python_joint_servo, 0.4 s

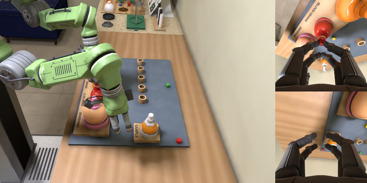R joints 21 -11 65 63 58 -136 -67, 520 -336 1023, 21 3 -98, -17 98 0, 23, tips 19 -19 147, 18 20 146, -18 19 147, -18 -19 147. L joints -37 -30 81 59 43 -113 -59, 424 -96 1010, 19 -28 -94, 71 71 -7, 7, tips 18 12 146, 18 -11 147, -18 -6 145, -18 6 146. Torso joints 806. Base. Camera 519 -843 1604, 6 76 -65, 100 -3 6
right.servo_j([0.361, -0.191, 1.142, 1.105, 1.006, -2.379, -1.169])
right.gripper.move(0.023)
right.move_thumb(0.019, -0.019, 0.147)
right.move_index(0.018, 0.020, 0.146)
right.move_middle(-0.018, 0.019, 0.147)
right.move_ring(-0.018, -0.019, 0.147)
left.servo_j([-0.646, -0.520, 1.421, 1.038, 0.753, -1.965, -1.033])
left.gripper.move(0.007)
left.move_thumb(0.018, 0.012, 0.146)
left.move_index(0.018, -0.011, 0.147)
left.move_middle(-0.018, -0.006, 0.145)
left.move_ring(-0.018, 0.006, 0.146)
torso.move(0.806)
base.move(0.000, 0.000, 0.000)

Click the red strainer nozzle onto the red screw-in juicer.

right.servo_j([0.361, -0.184, 1.138, 1.100, 1.005, -2.377, -1.169])
right.move_middle(-0.018, 0.018, 0.146)
right.move_ring(-0.018, -0.018, 0.146)
left.servo_j([-0.643, -0.510, 1.366, 1.037, 0.721, -1.902, -1.073])
left.gripper.move(0.000)
left.move_thumb(0.018, -0.006, 0.138)
left.move_index(0.018, 0.015, 0.133)
left.move_middle(-0.018, 0.016, 0.133)
left.move_ring(-0.018, -0.017, 0.133)
